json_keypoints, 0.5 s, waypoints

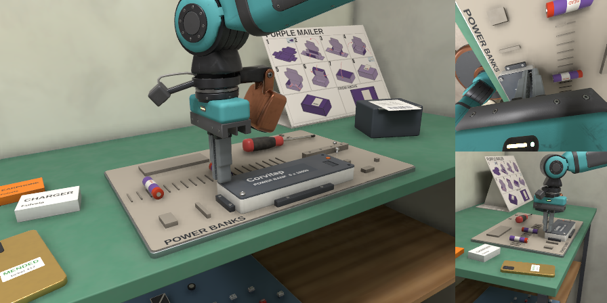R 476 184 899, 0 0 -100, 100 -4 0, 7. Camera 25 431 1106, 82 -47 -32, -51 -86 -5
{"arm": {"points": [476.2, 183.2, 1019.5, 462.5, 184.3, 899.5, 489.5, 183.2, 899.4]}}

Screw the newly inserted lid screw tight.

{"arm": {"points": [475.6, 182.6, 1020.0, 469.2, 190.8, 900.1, 482.2, 175.2, 900.0]}}
